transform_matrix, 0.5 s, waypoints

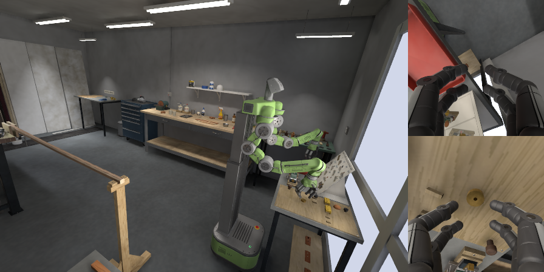R 414 -141 41, -8 13 -99, -87 -50 0, 48, tips 19 -34 147, 18 29 147, -18 30 147, -18 -30 147. L 441 475 97, 0 0 -100, 54 84 0, 26, tips 18 21 146, 18 -21 147, -18 -21 147, -18 21 147. Base. Camera 278 -1432 766, -44 84 -32, 87 49 8
right matrix: 0.494 -0.866 -0.076 0.414 -0.857 -0.499 0.126 -0.141 -0.147 0.003 -0.989 0.041; gripper: 0.048; thumb: 0.019 -0.034 0.147; index: 0.018 0.029 0.147; middle: -0.018 0.030 0.147; ring: -0.018 -0.030 0.147
left matrix: -0.838 0.545 -0.003 0.441 0.545 0.838 -0.003 0.475 0.001 -0.005 -1.000 0.097; gripper: 0.026; thumb: 0.018 0.021 0.146; index: 0.018 -0.021 0.147; middle: -0.018 -0.021 0.147; ring: -0.018 0.021 0.147
base: 0.000 0.000 0.000

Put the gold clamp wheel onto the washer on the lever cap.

right matrix: 0.495 -0.866 -0.076 0.414 -0.857 -0.501 0.123 -0.140 -0.144 0.004 -0.990 0.029; gripper: 0.041; thumb: 0.019 -0.031 0.147; index: 0.018 0.028 0.147; middle: -0.018 0.028 0.147; ring: -0.018 -0.028 0.147
left matrix: -0.839 0.545 -0.004 0.441 0.545 0.839 -0.003 0.475 0.002 -0.004 -1.000 0.097
